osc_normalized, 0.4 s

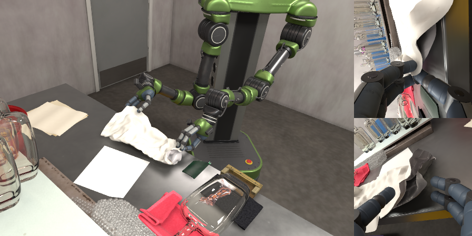R 404 -607 815, 86 -45 -26, -52 -73 -44, 50, tips 0 -34 146, 12 33 146, -12 33 146. L 623 -426 794, 57 -76 -30, -1 36 -93, 0, tips 0 8 145, 12 -3 146, -12 -2 147. Camera 1350 -570 1403, -83 13 -55, 11 99 7

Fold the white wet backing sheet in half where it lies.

[-0.221, 0.122, 0.041, 0.231, -0.122, -0.023, 0.20, 0.000, 0.000, 0.000, 0.000, 0.000, 0.000, 0.000, 0.000, 0.000, 0.000, 0.000, 0.000, 0.000, 0.000, 0.000, 1.00, 0.000, 0.000, 0.000, 0.000, 0.000, 0.000, 0.000, 0.000, 0.000]
